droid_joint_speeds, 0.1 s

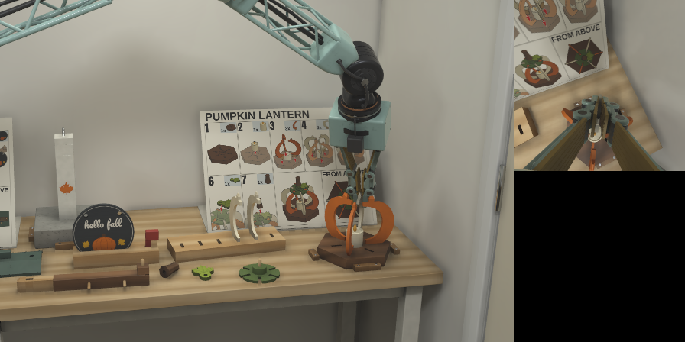R joints -9 65 58 24 45 -66, 1107 273 121, 19 32 -93, 86 -50 1, 5. Torso joints 191. Camera 496 -1326 728, 21 93 -31, 98 -22 2

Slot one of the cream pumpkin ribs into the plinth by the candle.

[0.00, -0.01, 0.02, 0.01, -0.01, -0.01, 0.89, 0.000]
